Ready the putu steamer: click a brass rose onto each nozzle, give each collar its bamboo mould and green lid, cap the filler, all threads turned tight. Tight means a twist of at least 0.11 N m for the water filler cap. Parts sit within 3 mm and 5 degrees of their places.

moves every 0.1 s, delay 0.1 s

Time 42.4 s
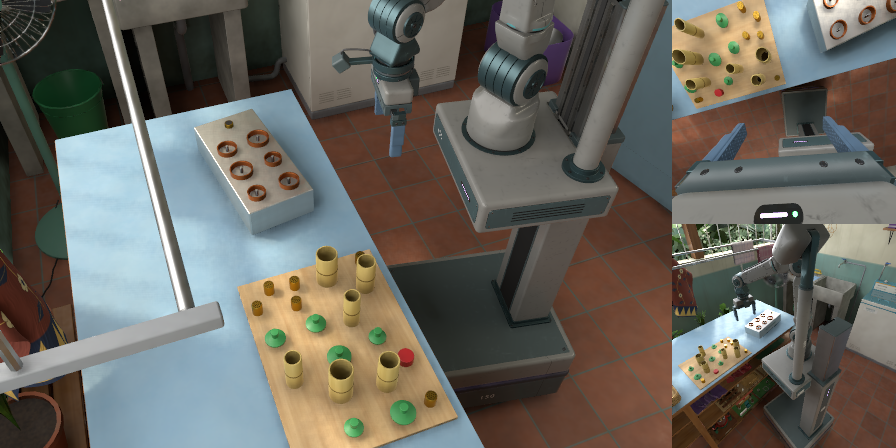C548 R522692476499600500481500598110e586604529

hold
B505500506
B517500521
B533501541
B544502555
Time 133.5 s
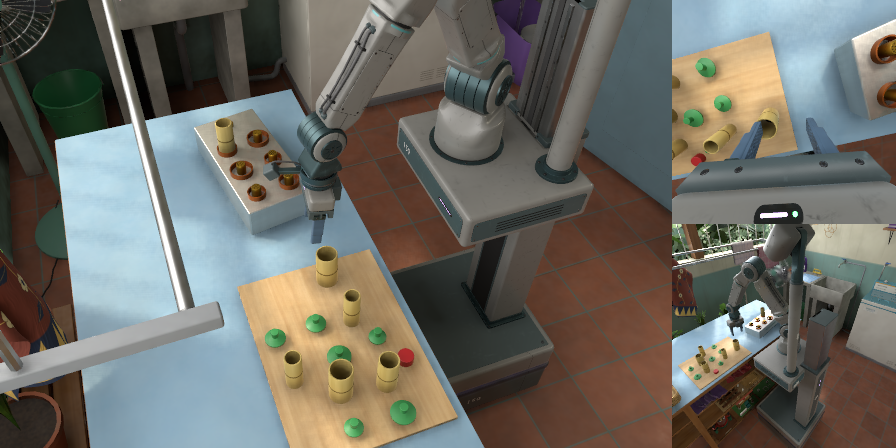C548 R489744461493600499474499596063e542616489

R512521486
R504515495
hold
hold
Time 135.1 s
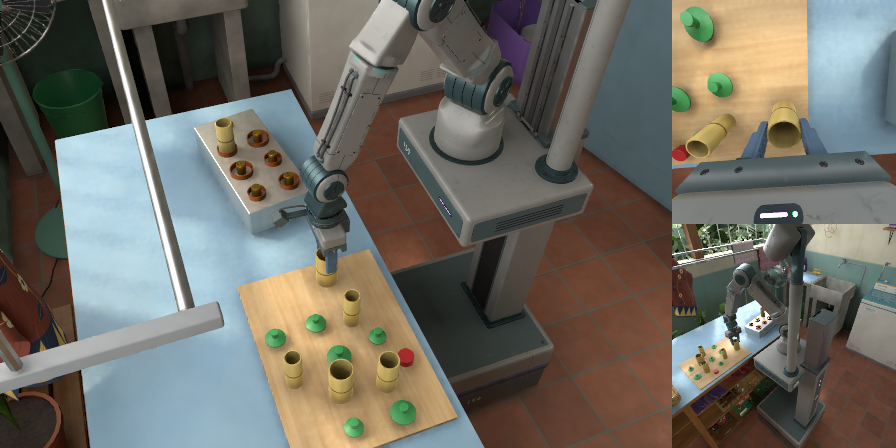C548 R494761456500600500464500593044e531626479

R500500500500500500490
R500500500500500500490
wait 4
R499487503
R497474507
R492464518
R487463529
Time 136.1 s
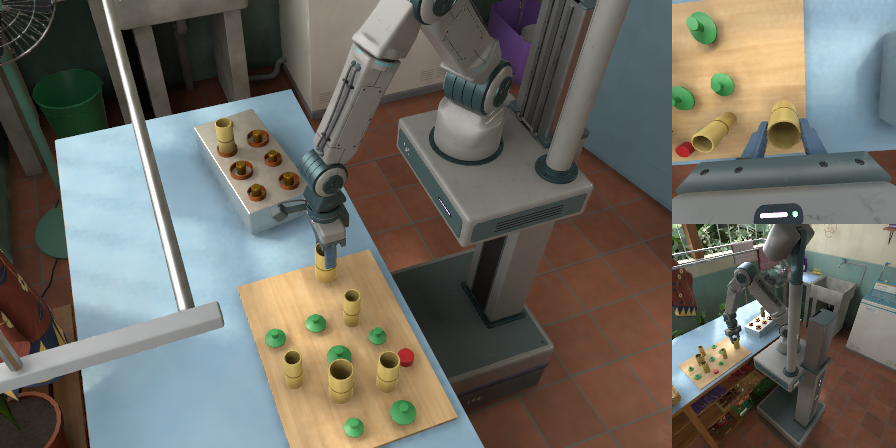C548 R494756457500600500464500593044e534623482

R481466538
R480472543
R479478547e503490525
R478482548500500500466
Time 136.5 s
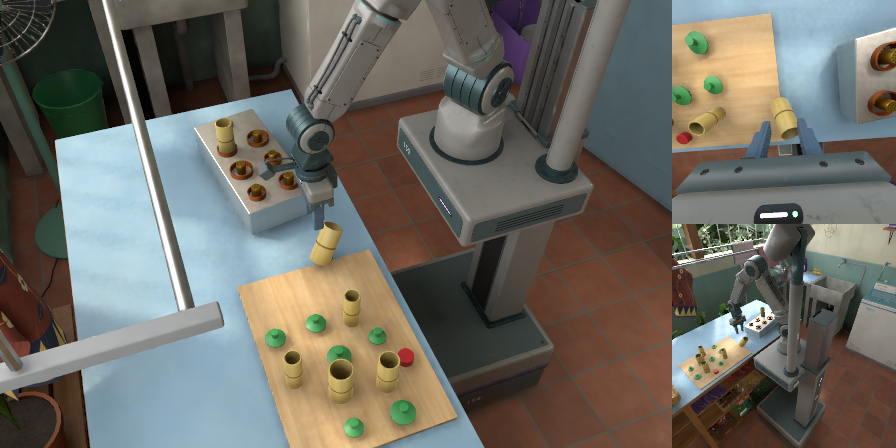C548 R487742471500600500464500593034e537616495

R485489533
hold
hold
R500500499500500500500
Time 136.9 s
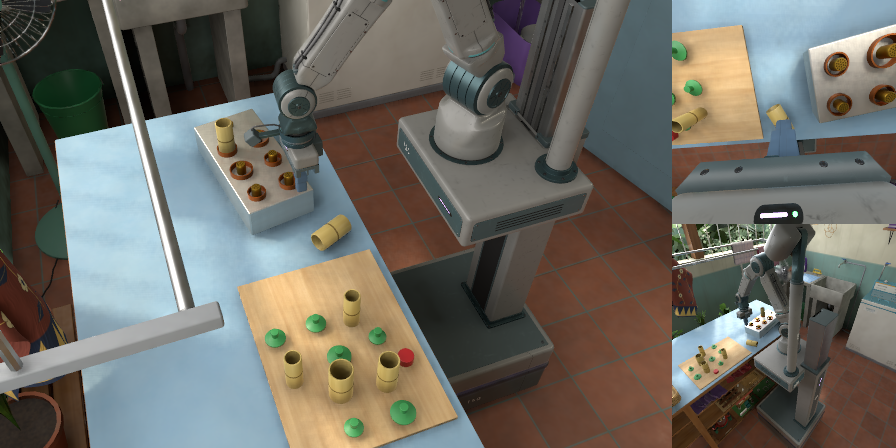C548 R481737485500600499464501593000e538613502

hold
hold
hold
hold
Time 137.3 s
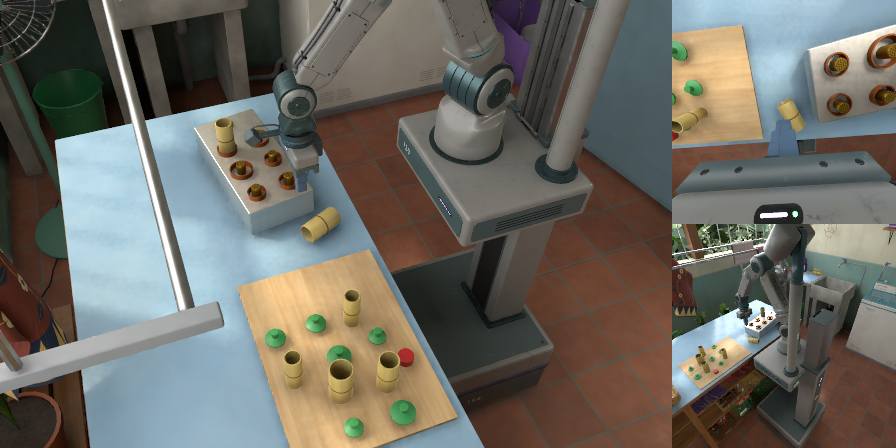C548 R481737485500600499464501593000e537613502

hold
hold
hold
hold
